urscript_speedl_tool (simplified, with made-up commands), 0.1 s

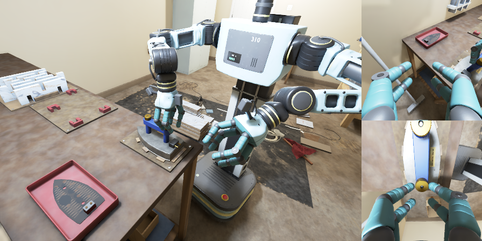R -17 367 502, 10 99 -7, 57 0 82, 26, tips 18 -21 131, 19 21 131, -19 21 131, -19 -20 131. L 104 312 325, -79 57 -22, -27 0 96, 39, tips 19 28 131, 19 -28 131, -19 -28 131, -19 28 131. Base. Camera 491, 3 57 82, 100 -5 0

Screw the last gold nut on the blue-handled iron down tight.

right: speedl(in_tool([-0.009, -0.005, -0.002, 0.03, 0.00, 0.28]), a=5)
right: rq_move(214)
right: set_thumb([0.000, 0.020, 0.000])
right: set_index([0.000, -0.016, 0.000])
right: set_middle([0.000, -0.030, 0.000])
right: set_ring([0.000, 0.020, 0.000])
left: speedl(in_tool([0.000, 0.000, 0.000, 0.00, 0.00, 0.00]), a=5)
left: rq_move(165)
left: set_thumb([0.000, 0.000, 0.000])
left: set_index([0.000, 0.000, 0.000])
left: set_middle([0.000, 0.000, 0.000])
left: set_ring([0.000, 0.000, 0.000])
set_base([0.000, 0.000, 0.00])
